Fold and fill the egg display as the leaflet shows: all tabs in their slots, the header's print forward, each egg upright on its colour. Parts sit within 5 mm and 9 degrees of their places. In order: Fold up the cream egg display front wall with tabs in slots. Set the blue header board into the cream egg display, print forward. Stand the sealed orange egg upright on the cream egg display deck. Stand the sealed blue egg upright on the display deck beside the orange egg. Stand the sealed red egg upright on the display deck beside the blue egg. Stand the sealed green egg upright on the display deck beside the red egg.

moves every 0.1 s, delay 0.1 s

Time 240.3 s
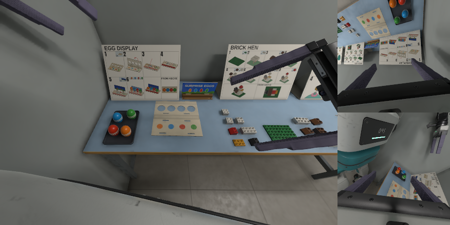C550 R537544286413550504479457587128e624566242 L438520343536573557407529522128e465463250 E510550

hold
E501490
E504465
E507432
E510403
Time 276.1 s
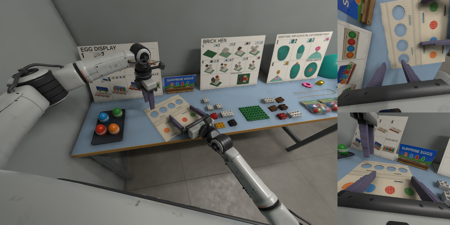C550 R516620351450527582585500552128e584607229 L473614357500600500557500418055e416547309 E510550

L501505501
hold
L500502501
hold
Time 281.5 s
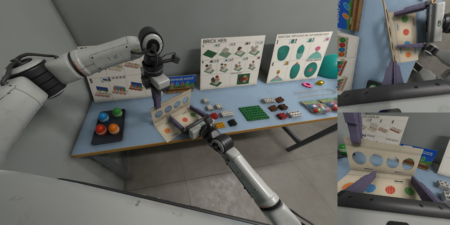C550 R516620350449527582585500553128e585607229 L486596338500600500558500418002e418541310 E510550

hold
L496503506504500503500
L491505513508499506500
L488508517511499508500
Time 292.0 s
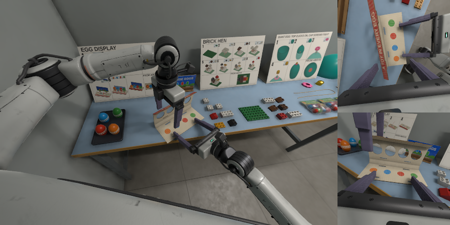C550 R520620327446535576581500558128e597603213 L498598325500600500560500420115e425542312 E510550

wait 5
L500502502
hold
hold
hold
L500501502500500500460
L499501502500500500460
L499502503500500500460
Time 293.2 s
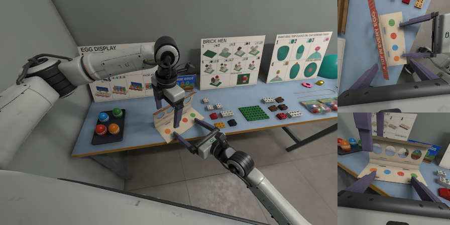C550 R520620327446535576581500558128e597603213 L498598325500600501560501420115e424542312 E510550

L499502503
L499502503499500500460
L500502502499500500463
L504505495
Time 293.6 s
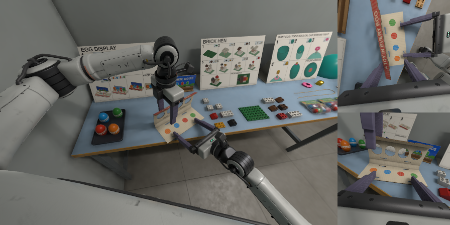C550 R520620327446535576581500558128e597603213 L497599326500600500560500420075e424542312 E510550

L510509488
R501518500496501497500 L513512484
R501514499498500499500 L513513484
R501507499500500501500 L509509489
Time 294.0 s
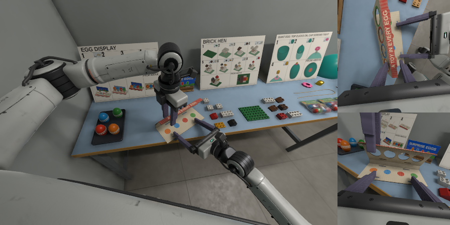C550 R520620327445535576581500558128e597602212 L501602320500600500560500420040e428544312 E510550

R501500499502499502460 L505505495
R501498498501499501460 L502502498
R501497497500500500460 L501501498
R503496496500500500500 L500501499
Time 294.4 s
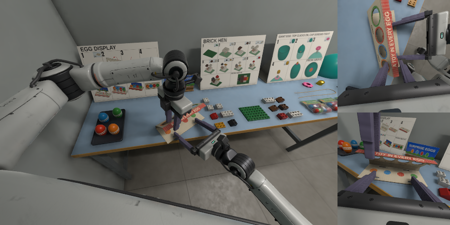C550 R521619326444531577581500559128e599601211 L503604317500600500560500420040e429545312 E510550

R505497493
R509494490500500501460 L500502500
R512491487500500500460 L501504498
R515487483501500500460 L504510494
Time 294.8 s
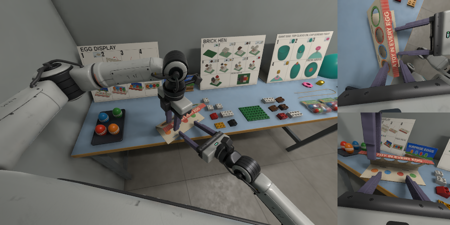C550 R524617322444531577581500559087e603598206 L503604317500600500560500420040e429545312 E510550

R517484482501500500460 L506515491
R511481490500500500460 L507517491
R502481503500500500476 L506518493
R491487517 L504515495
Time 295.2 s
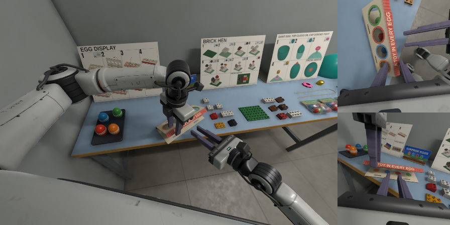C550 R529609317444531577581500559013e608594203 L506610314500600500560500420040e432549312 E510550

R483494525 L502510497
R482502524e483515527 L501505499
R486508519e488509520
R492511511e491506510 L500499500
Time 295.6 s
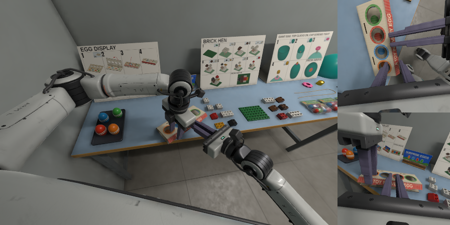C550 R523608326444531577581500559013e601600214 L507614312500600500560500420040e432550311 E510550

R496510505e495503503 L500497500500500500540
R499506502e498501501 L498495505500500499540
R500504501e499500500 L495495512499500499540
L492497519499500499540
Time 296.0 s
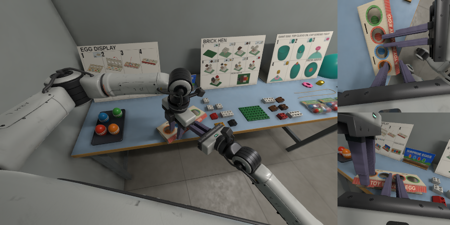C550 R521611329444530577581500559013e599601215 L506612314500600500560500420057e431549311 E510550

L492499521499500499540
L493500516499500499540
L496500510500500500540
L498500505500500500524
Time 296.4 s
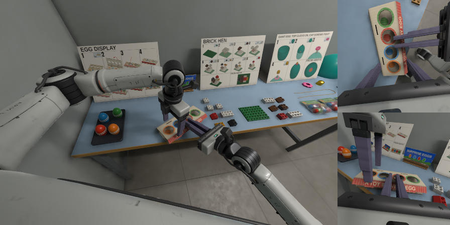C550 R521611329444531577581500559013e599601215 L503612321502600498560497420114e428549311 E510550

hold
hold
L500501500
hold
hold
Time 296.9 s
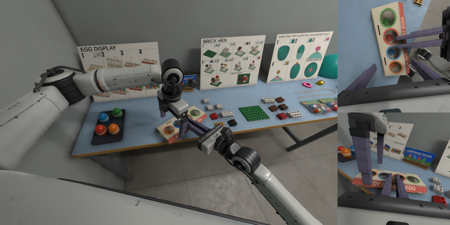C550 R521611329444531577581500559013e599601215 L503612322502600498560497420127e428549311 E510550

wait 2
L500499499
L500499498
hold
L500500500
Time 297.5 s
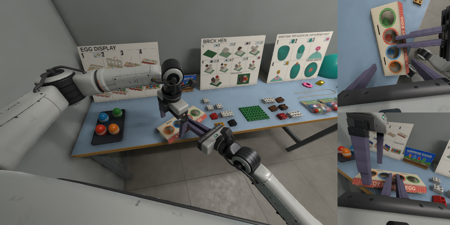C550 R521611329444531577581500559013e599601215 L503612322502600498560497420127e428549311 E510550

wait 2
L501505499
L501512499500499500500
L500518500
L500520501
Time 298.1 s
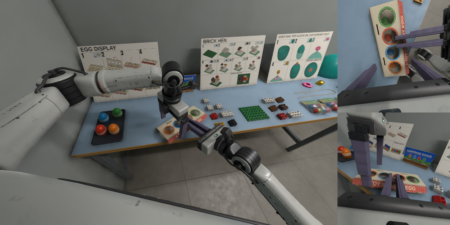C550 R521611329444531577581500559013e599601215 L503615322502600498560497420127e428551311 E510550

L498517503
L496513505
L495507506
L495502507
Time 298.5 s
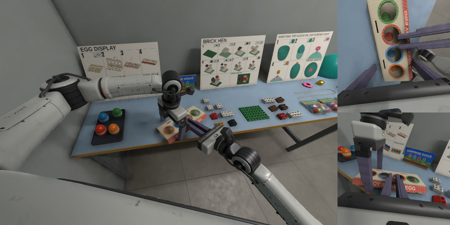C550 R521611329444531577581500559013e599601215 L502622323502600498560497420127e427554310 E510550

L497500505
hold
hold
L500500500500500500460
L500500500500500500460
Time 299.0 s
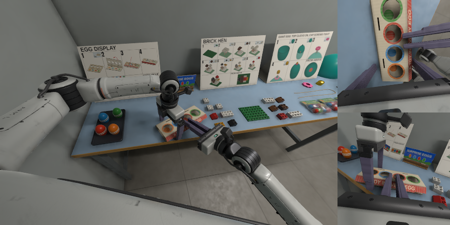C550 R521611329444531577581500559013e599601215 L501622325502600498560497420127e426553310 E510550

L500500500500500500460
L501500500500500500469
hold
L501499500
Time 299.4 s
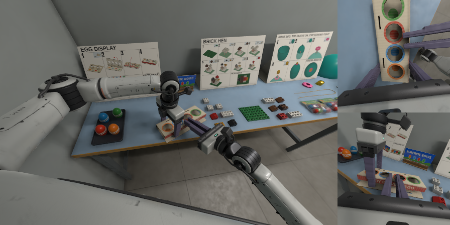C550 R521610329444530577581500559013e599601215 L501622325501600499560498420093e427553310 E510550

L501499500499500499497
hold
hold
hold
hold
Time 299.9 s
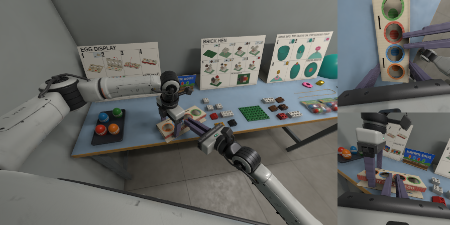C550 R521610329444530577581500559013e599601215 L501622325501600498560498420093e427553310 E510550

hold
R500509499
R500513499
R501518498
R501522498 L501499500499499499505
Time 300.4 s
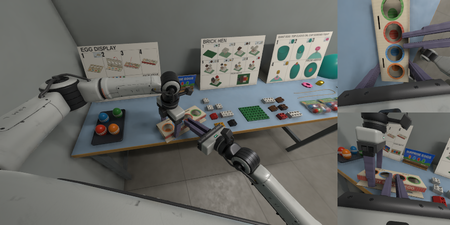C550 R521612329443528578581499559013e599601214 L501623325500600499560499420094e427553310 E510550

R501523499
R501522498
R501518498
hold
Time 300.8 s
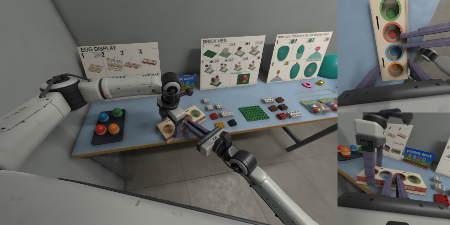C550 R521614329443526578581499559013e599601214 L501623324500600499560499420093e427553310 E510550

hold
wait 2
R500512498496500498500
R500504498497500499500
R502493497499500499500 L499498502
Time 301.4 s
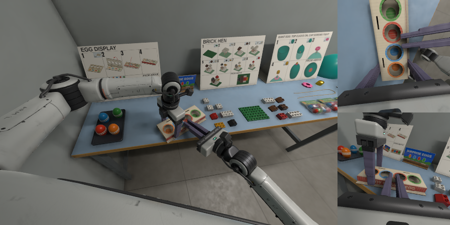C550 R521614329443526578581500559013e599601213 L501623324500600499560499420093e427553310 E510550

R505482495500500500500 L499498502
R506479493 L497500503
R506486492500500500500 L495501505
R504492495 L494501506
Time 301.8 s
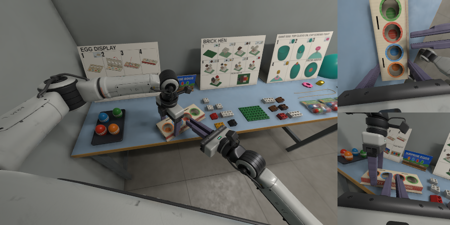C550 R523607326443526578581500559013e602599210 L500622326502600498561498421093e426553310 E510550

R501497498 L495500506
L497500505
L498500503
hold
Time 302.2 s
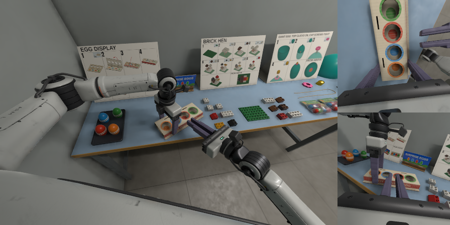C550 R524606325443526578581500559013e602599210 L498622328502600498561498421093e425553309 E510550

hold
hold
L500500500500500500519
hold
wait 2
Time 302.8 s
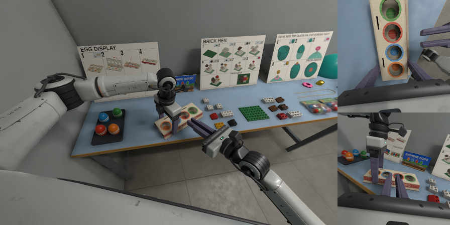C550 R524606325443526578581500559013e602599210 L498622328501600498561498421112e425553310 E510550

hold
hold
R500500499 L500497500
L500490500
L500480501
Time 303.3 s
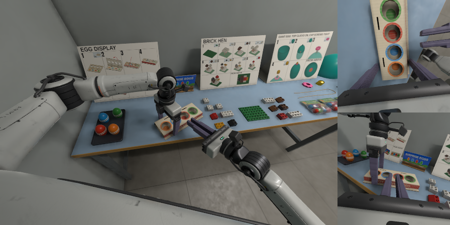C550 R524606325443526578581500559013e602599210 L498620328502600498561498421112e425552310 E510550

L502469503501499500500
L507460508504498499500
L512455515507497499500
L516453521510495498500
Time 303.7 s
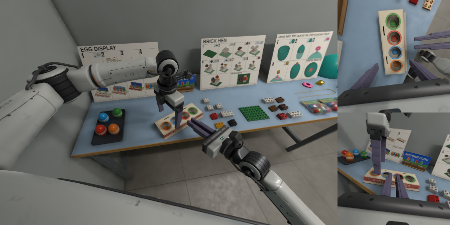C550 R524606325443526578581500559013e602599210 L501603332503600504563502422112e427544311 E510550

L519452525512494498500
L519450527512494498500
L519449526513493497500
L519449525514493497500
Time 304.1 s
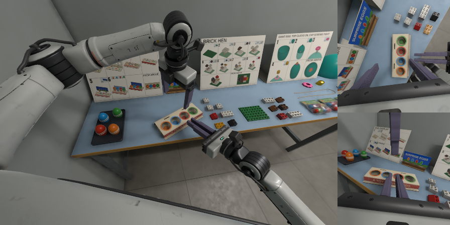C550 R524606325443526578581500559013e602599210 L509581344505597523571513430112e434532313 E510550

L519448524515493497500
L518447523516492497500
L517447522516492497500
L516446521517492496500
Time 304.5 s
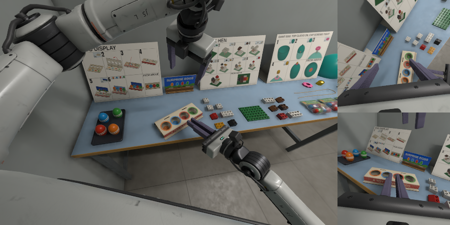C550 R524606325443526578581500559013e602599210 L517557354505589546579525444112e443519311 E510550

L515444520518492496500
L514447516518492497500
L511454512516492497500
L508467509512494497500
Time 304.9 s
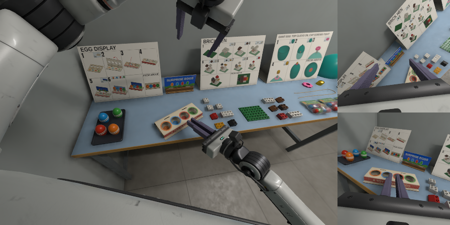C550 R524606325443526578581500559013e602599210 L523534361502574567587533462112e451508307 E510550

L504483505506497499500
L501494502502499500500
L500498501501500500500
hold
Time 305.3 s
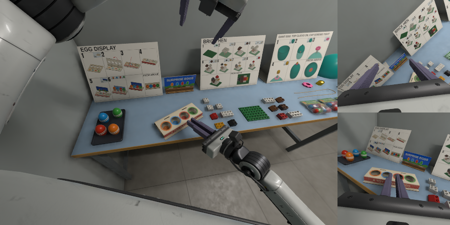C550 R524606325443526578581500559013e602599210 L524529362501570572588534466112e453505306 E510550

hold
R500498500 L500499500
R500491500e502491501 L500492500e498490499
R500483501e502482501 L500483500e498481499
R500477500e501478501 L499477500e499478500
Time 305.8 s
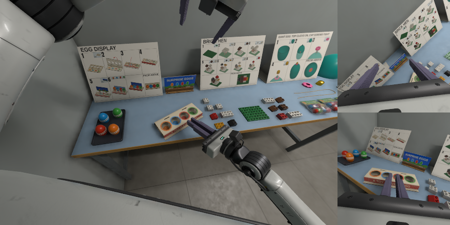C551 R524605325443526578581500559013e603597210 L524529362501570572588534466112e453503305 E510550

R500476500e500479500 L500476500e500478499
R500477500e500480500 L500477500e500478499
R500479500e500480500 L500479499e499479500
R500485500e500479499 L500485500e498482501
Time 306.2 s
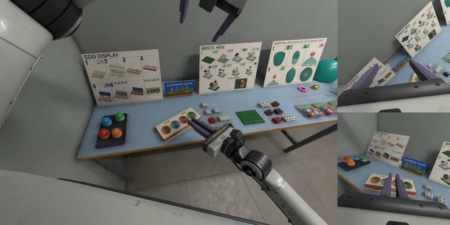C550 R524604325443526578581500559013e603598210 L524527362501570572588534466112e453503305 E510550

R500493500e500486498 L500493500e498490502
Re500496499
hold
hold
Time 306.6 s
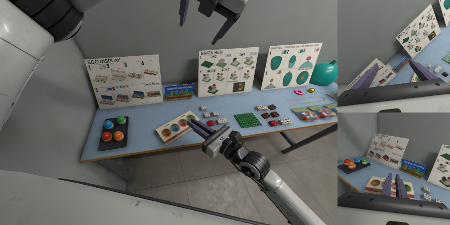C550 R524606325443526578581500559013e603599210 L524530362501570572588534466112e453505306 E510550

hold
hold
B502500507
B507500521
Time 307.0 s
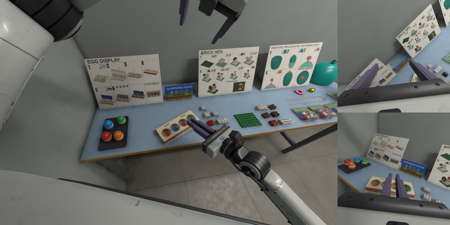C550 R524606325443526578581500559013e602599210 L524529362501570572588534466112e453505306 E510550

B512500537
R499501501 L498501503 B517501550
B520501560
R498500501 B522501566
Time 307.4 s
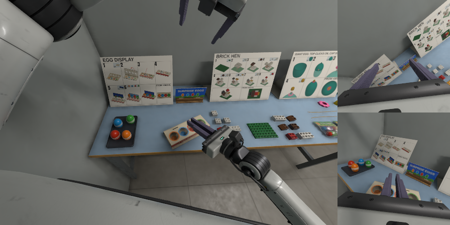C550 R524606325443526578581500559013e602599210 L524529363501570572588534466112e452505306 E510550

B522501568
R500500500 B521502565
L499500499 B519502559
B516501549
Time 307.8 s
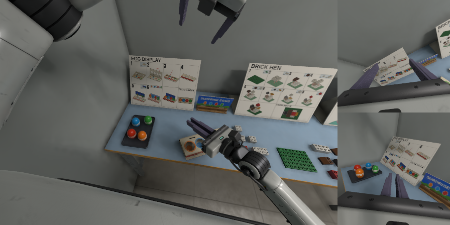C551 R523606325443526578581500559013e602599210 L524529363501570572588534466112e452505305 E510550

B512500536
L502500499 B507500520
R501500499 L502499499
L502499499
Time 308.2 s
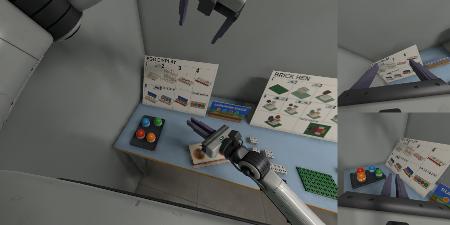C551 R524606325443526578581500559013e602599210 L524529363501570572588534466112e453505305 E510550

R501500499
L500500500
hold
hold
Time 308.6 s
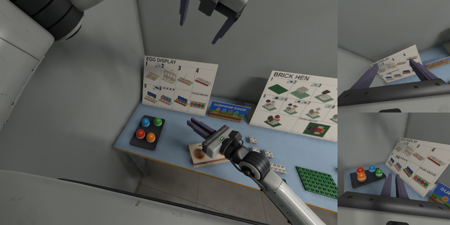C550 R524606325443526578581500559013e603599210 L524529362501570572588534466112e453505305 E510550

hold
R506501507497499497521
R513503516494498494500
R522505526490496490500
R531506533486495486500
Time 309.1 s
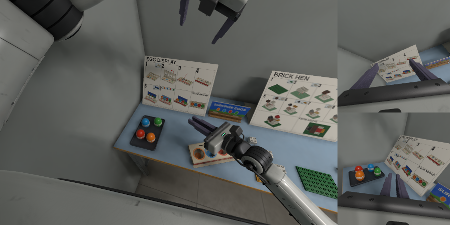C550 R527607330443535575579498561034e608594221 L524529362501570572588534466112e453505306 E510550

R538503536484493484500
R541502535484491484500
R544498532485489486500
R545495527486487487500
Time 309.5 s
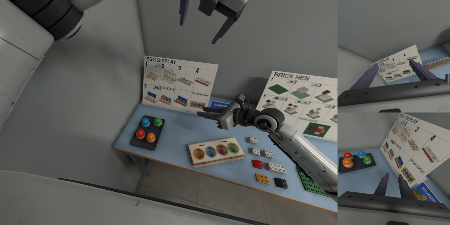C550 R545609346447564556570496571034e614579245 L524529362501570572588534466112e453505305 E510550

R548493522488485488500
R551492518490484488500
R553491513492483489500
R553490509494483490500
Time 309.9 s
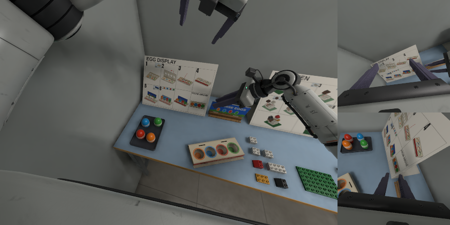C550 R566606355450581531551499586034e611564263 L524529362501570572588534466112e453505305 E510550

R549490504495484491500
R542492501497487493500
R529495501498491495500
R516498500499495496500
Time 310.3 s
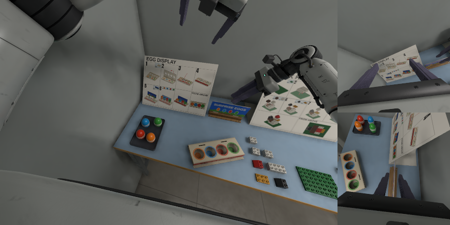C550 R586602357453587515530500595034e605551274 L524529362501570572588534466112e453505306 E510550

R507500500
R504501501500500499500
hold
R500500500
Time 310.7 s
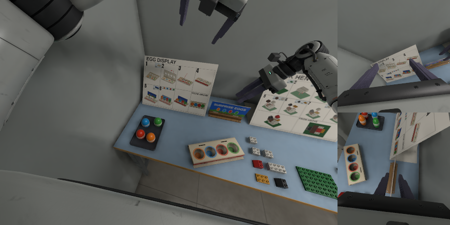C550 R589601357454588512527500596034e603549275 L524529362501570572588534466112e453505306 E510550

hold
hold
hold
R499506500500500500495
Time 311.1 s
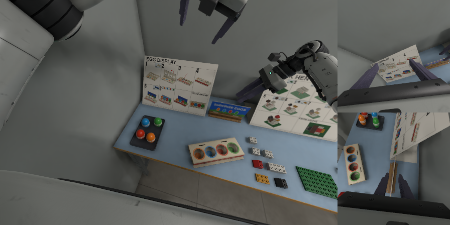C550 R589601357455588512527500596034e604549275 L524529362501570572588534466112e453505306 E510550

R498512501
R496519501
R494524501
R494524501500500500495
